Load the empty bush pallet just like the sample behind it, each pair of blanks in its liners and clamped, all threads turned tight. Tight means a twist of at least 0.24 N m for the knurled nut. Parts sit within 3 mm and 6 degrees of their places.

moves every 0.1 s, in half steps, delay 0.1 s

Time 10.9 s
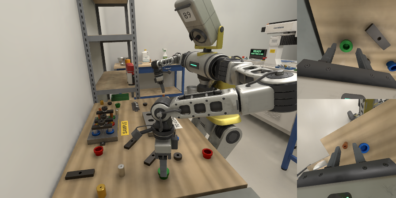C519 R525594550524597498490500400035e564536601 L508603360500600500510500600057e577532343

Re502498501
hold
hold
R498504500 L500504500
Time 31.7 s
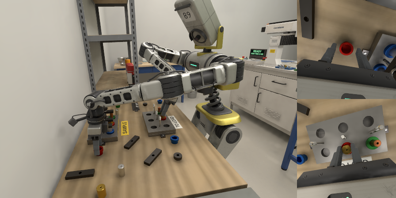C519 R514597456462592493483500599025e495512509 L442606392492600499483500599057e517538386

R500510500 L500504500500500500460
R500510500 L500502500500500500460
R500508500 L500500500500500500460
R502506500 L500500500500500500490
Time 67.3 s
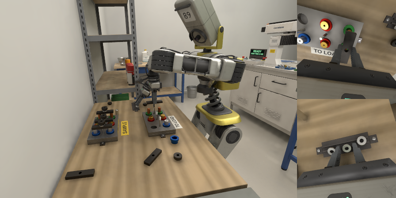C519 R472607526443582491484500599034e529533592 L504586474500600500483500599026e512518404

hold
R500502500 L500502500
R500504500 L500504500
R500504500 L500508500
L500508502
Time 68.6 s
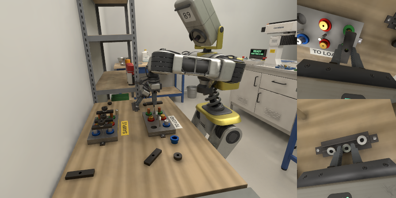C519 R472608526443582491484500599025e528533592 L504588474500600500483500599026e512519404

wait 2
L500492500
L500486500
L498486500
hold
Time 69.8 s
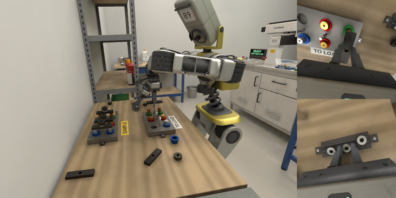C519 R472608526443582491484500599025e528533592 L504586474500600500483500599026e512519404

L500508500
L500508500
L500508500
L500512500
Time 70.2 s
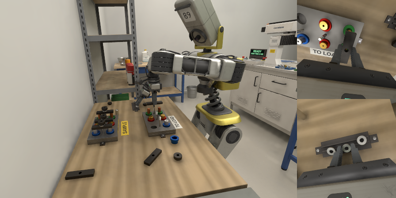C519 R472608526443582491484500599025e528533592 L504588474500600500483500599026e512520404

L500516500
L498500500500500500500
hold
L500500500
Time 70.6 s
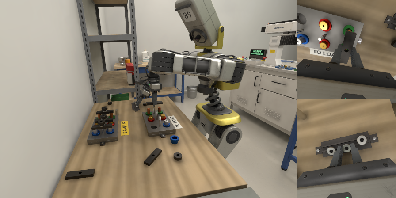C519 R472608526443582491484500599025e528533592 L504588474499600500483500599026e512520404

hold
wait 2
L498496499
L496492499
L496492499
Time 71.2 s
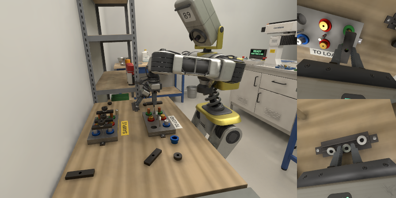C519 R472608526443582491484500599025e528533592 L504588474500600500483500599026e512520404

hold
hold
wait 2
L500502500
L500506500
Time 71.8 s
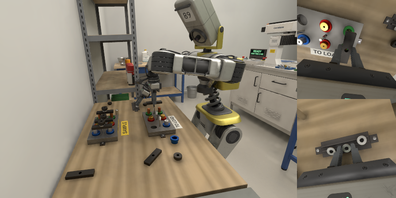C519 R472608526443582491484500599025e528533592 L504587474500600500483500599026e512519404

L500508500
L500508500
L500510500
L500510500
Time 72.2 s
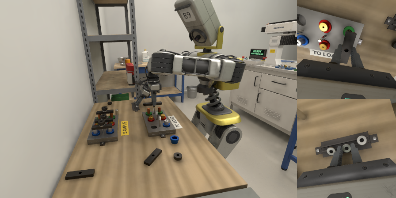C519 R472608526443582491484500599025e528533592 L504589474500600500483500599026e512520404

L500508500
L500508500
L500510500
L500510500
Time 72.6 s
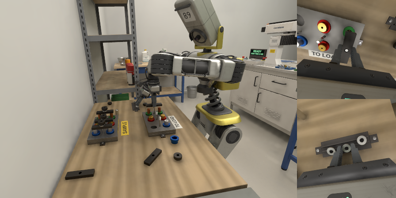C519 R472608526443582491484500599025e528533592 L504591474500600500483500599026e512522404

L500508500
L500508500
L500510500
L500508500
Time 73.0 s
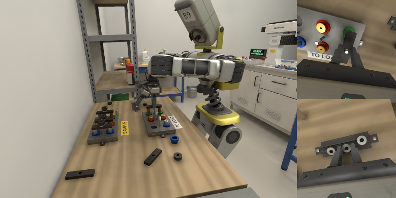C519 R472608526443582491484500599025e528533592 L504593474500600500483500599026e511523404

L500504500
L500502500500500498512
hold
L500500500500500500500
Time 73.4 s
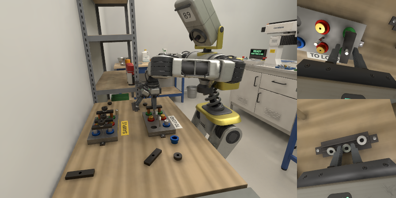C519 R472608526443582491484500599025e528533592 L504594474500600500483500599038e511524404

L500500500
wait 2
R500480500 L500478500
R503458495 L501456496
R517442469500500494500 L511438470
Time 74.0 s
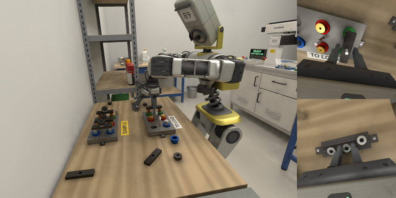C519 R472607526443582491484500599025e529533592 L504593474500600500483500599038e511523404

R536436439502500485500 L521436437e525458434
R551444415504500476500 L530458406e536470406
R560458402506500467500e404452423 L538488387500500500519e548488387
R562468396508500459500e397448402 L540510379
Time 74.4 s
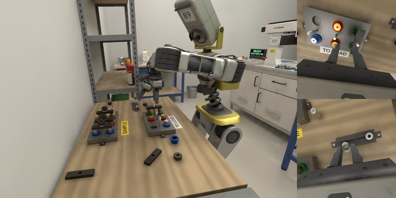C519 R479594515451587492484501599025e521528587 L508581462500600500483500599038e516516391

R562472396507498455500e411456391 L540520379
R564474395507498455500e425466389 L542528380
R563476398506500459500e439478388 L542530380
R557482407504500468500e454486398 L540536381
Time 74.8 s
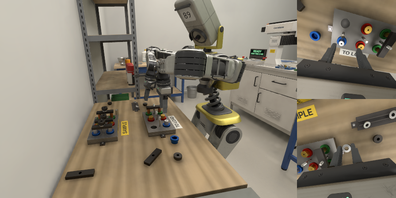C519 R492588493480598497483500599025e502519565 L516584437499600500483500599057e531518367

R548490422502500475500 L538544387
R534500446500500485500 L531552410
R521508468500500494500 L523558434
R509506485 L514552464
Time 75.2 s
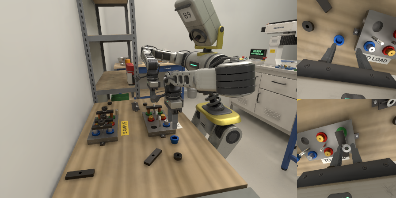C519 R503585476499600500483500599025e495517547 L524593413500600500483499599057e555526349

R501502496 L505540486
L500522498
hold
hold
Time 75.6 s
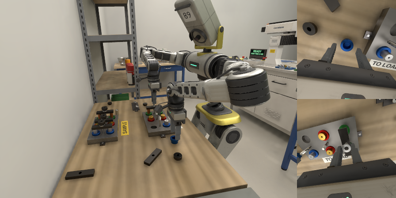C519 R504586474500600500483500599025e494518545 L526602409500600500483500599057e559530347

hold
R500502500 L498500500
R498504500 L498504500
R498506499 L498508500
R500508498 L498510500
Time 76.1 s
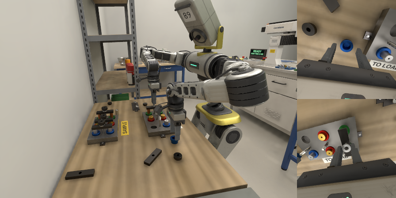C519 R503587474499600500483500599025e494518545 L525603409500600500483500599057e559530347

R500510500 L498510500
R500512502 L500510500
R500512500 L500512500
R500510500 L500512500
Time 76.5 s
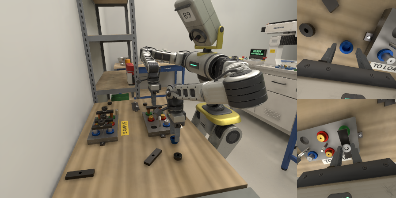C519 R503589474500600500483500599025e494519544 L525605409500600500483500599057e558531348

R500510500 L500510500
R500510500
R500508500 L500502500500500500460
R500506500 L500500500500500500460
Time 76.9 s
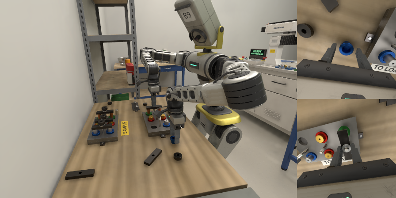C519 R503591474500600500483500599025e493520544 L525607409500600500483500599057e558532348

R500502500500500500513 L500500500500500500460
L500500500500500500490
L500500500500500500490
L500500500500500500490
hold
R500500500
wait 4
R496484501 L500482500
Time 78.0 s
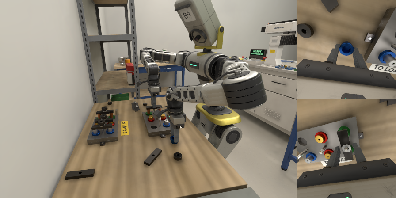C519 R503592474500600500483500599038e493521544 L525607409500600500483500599039e558532348

R484468504 L499462502
R447470511 L484440518e483470506
R412484520 L466426535e454458522
R389500526 L447424552
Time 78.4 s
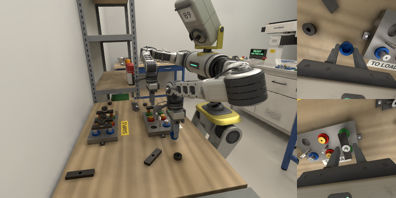C519 R499587475499600500483500599038e494519546 L524599410500600500483500599039e557529348

R383514527 L439430563
R385522525 L435438570
R385524527 L434452572
R385526525 L441494562
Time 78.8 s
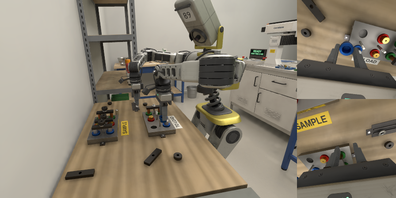C519 R474589481500600500483500599038e494522549 L512584423500600499483501599039e541520358

R388528524 L454540547
R402528521 L475568525e468528527
R420526516 L492572508e485528508
R445524512 L500558500e494526501
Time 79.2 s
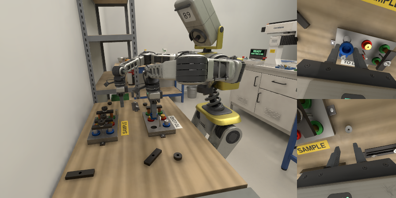C519 R451594486501600500483500599038e492528544 L502589433501600499483501599039e529522368

R467520506 L501540498e497520503
R484512500e499502490 L502520500
R496504499
L500500500
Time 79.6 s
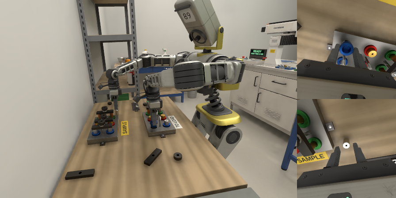C519 R443598488500600500483500599038e491531540 L502598433500600500483500599039e528526369

hold
hold
R502502500 L500502500
R502504500 L502504500
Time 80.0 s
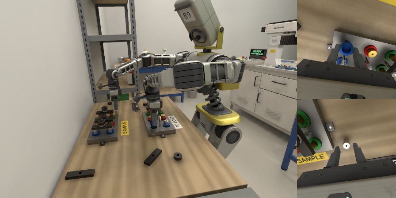C519 R443598488500600500483500599038e491530540 L502598433500600500483500599039e528526369

R502508500 L502508500
R500510500 L500510500
R500510498 L500510500
R500510498 L500510500
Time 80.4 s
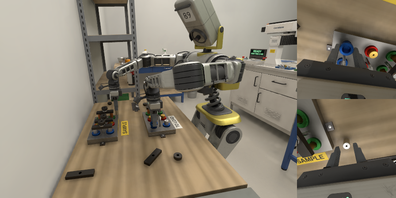C519 R443600488500600500483500599038e491531540 L502600433500600500483500599039e528526369

R500510500 L500510500
R500510502 L500510500
R500510500 L500510500
R500510500 L500510500
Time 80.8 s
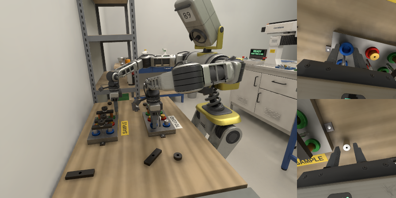C519 R443602488500600500483500599038e491532539 L502602433500600500483500599039e528528369

R500510500 L500506500
R500510500 L500504500500500500513
R500510500
R500510500
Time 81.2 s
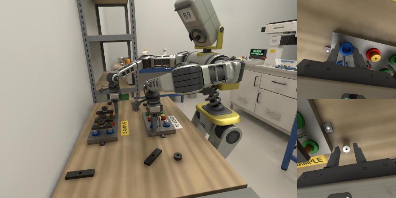C519 R443604488500600500483500599038e491533539 L502604433500600500483500599043e527528369

R500508500
hold
hold
R500500500500500500462
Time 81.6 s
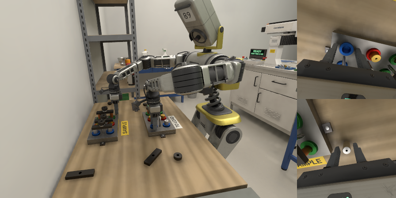C519 R443606488500600500483500599038e491534539 L502604433500600500483500599052e527529369

hold
hold
hold
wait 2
R507484494 L500480500
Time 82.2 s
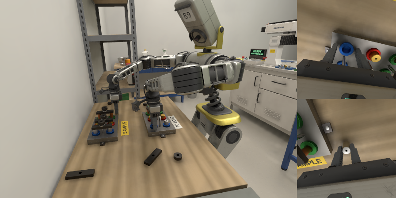C519 R443606488500600500483500599021e491534539 L502604433500600500483500599052e527528369

R516468483 L495462495
R543462458 L472460470500500502500
R570468435 L447470443499502504500
R585474421 L427482424498502509500
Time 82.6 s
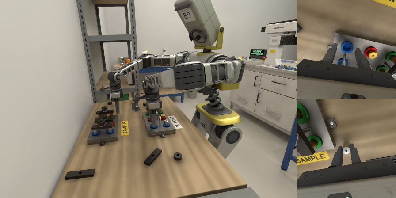C519 R447601483499600499483500599021e491531539 L500598431499600500483500599052e529526367

R589480418 L419494417499502513491e527496475
R592484417 L417504416498500515500e518500483
R592486415 L416506414496500516500
R592488415 L417508416496502517500
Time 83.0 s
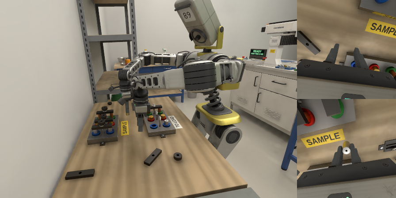C519 R466596466499600500483500599021e491527533 L483596414491600499484500599043e535525362

R592490415 L414510414499502519500
R590492415 L417510416499502519500
R589494418 L417510416496502517500e500512500
R581496428 L417510416496502517500e493512506
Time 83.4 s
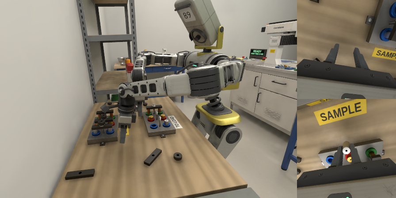C519 R486594448499600500483500599021e491525519 L465598396479598498485499599043e537528360

R567500440 L415512416496502517500e486518512
R545506458 L415512418498502517500e478522520
R528508472 L418512422498502515500
R513506486 L429514431499502511500
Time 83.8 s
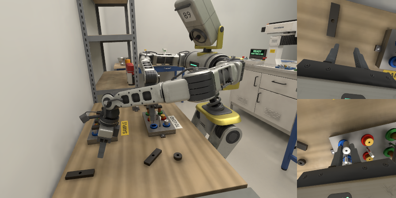C519 R501594435499600500483500599021e494525505 L447600377468595496487500599043e533532363

L440516443498500509500
L457516461
L474514478
L488510493
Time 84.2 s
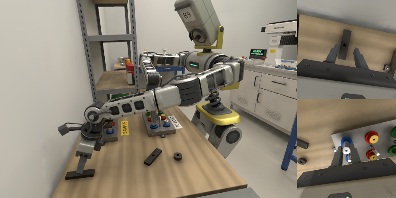C519 R502595433500600500483500599021e494526504 L435603364462592495487500599043e526538371

L496504499
hold
hold
hold
hold
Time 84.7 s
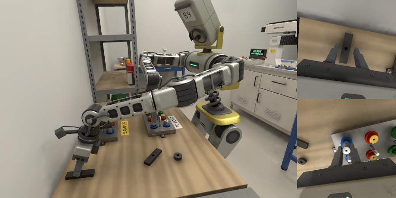C519 R502595433500600500483500599021e494526504 L433604363462592495487500599043e525540373

L498500500
hold
hold
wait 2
R500502500 L498502500
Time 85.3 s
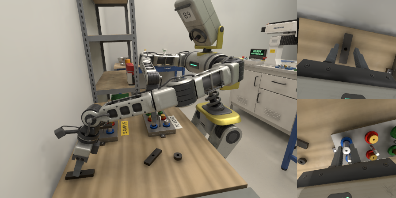C519 R502595433500600500483500599021e494526504 L433604363462592495487500599043e524540373

R500504500 L498504500
R500508500 L498508500
R500508500 L500510498
R500510500 L500510500
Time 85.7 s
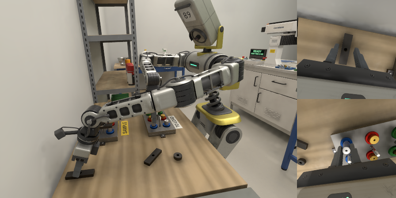C519 R502596433500600500483500599021e494526504 L433606363462592495487500599043e524540374

R500510500 L500510502
R500510500 L500510500
R500508500 L500510500
R500508502 L500510500
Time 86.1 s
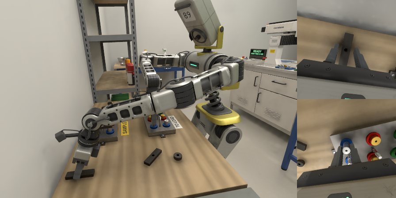C519 R502598433500600500483500599021e494528503 L433608363462592495487500599043e524542375

R500510502 L500508500
R500510500 L500506500
R500508500 L500504500500500500460
R500506500 L500502500500500500460
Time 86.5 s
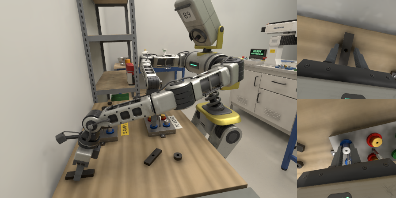C519 R502601433500600500483500599021e494529503 L433609363462592495487500599041e523543375

R500504500500500500513 L500500500500500500474
hold
hold
hold
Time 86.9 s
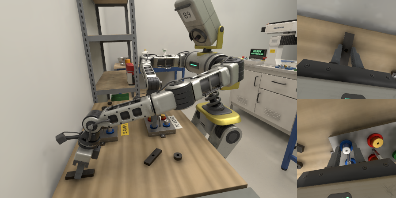C519 R502601433500600500483500599034e494529503 L433610363462592495487500599026e523543376

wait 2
R500478500 L504484507
R497460505 L512468515
R478456526 L527460534
R459466552 L545464555e541454448
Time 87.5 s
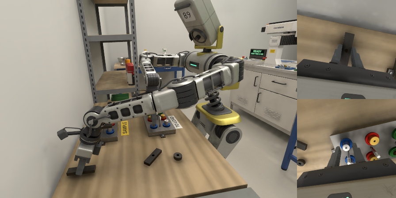C519 R501596434500600500483500599034e494527504 L434605365462592495487500599026e525541373

R444476572 L560470574
R431490587500500502500 L569472586
R424502598499500504500 L575476592502498500500
R420506599499500504500 L575476594e526472479
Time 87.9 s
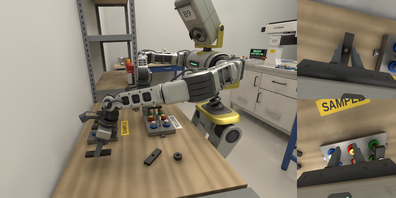C519 R488592450499600500483500599034e491523519 L448600382461592495487500599026e534532362

R420508601500500506516 L578478596e517472487
R420508601e510498582 L578480596500498500500
R420508599500500506500 L576480596
R420510599500500506500 L576482596
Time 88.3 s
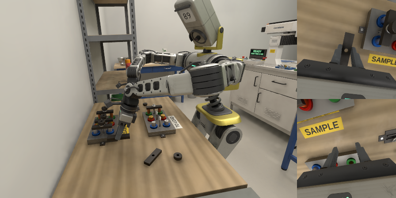C519 R471594472495600499483501599050e492524539 L464595402461592494485500599026e538527359

R420512601500500506500 L574480597500498498500
R420512601500500506500 L574480597
R420510601500500506500 L576480596e462484538
R422510598 L576482596e457482544
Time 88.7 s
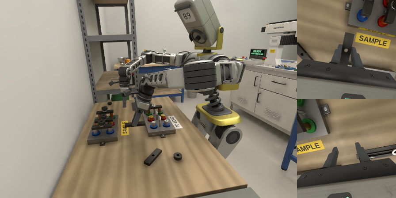C519 R454596493490600498483501599050e496526553 L480591422462592493484500599026e534525362

R422510598501500506500 L575482594500498500500e451484558
R420510599500500506500 L575486594e448488565
R420512601500500506500 L570488588e450492572
R420512599 L561492577e456496571
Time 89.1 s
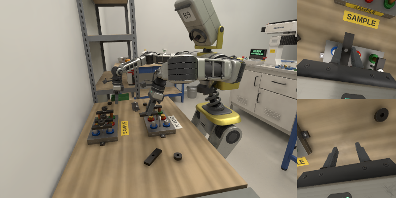C519 R437598515487599497483501599050e498528560 L496588442462592493483501599026e524521374

R426514591499500504500 L548498560502500500500e467502558
R435514578499500504500 L533504539e479502540
R451514560 L518506522
R467514539
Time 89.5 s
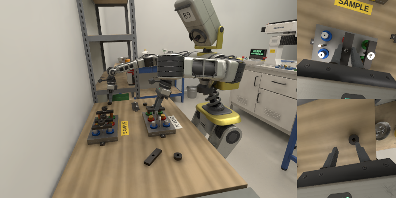C519 R422601533485599497483501599050e497533559 L505588454462592494483500599026e517521387

R483514521
hold
R498500499
hold
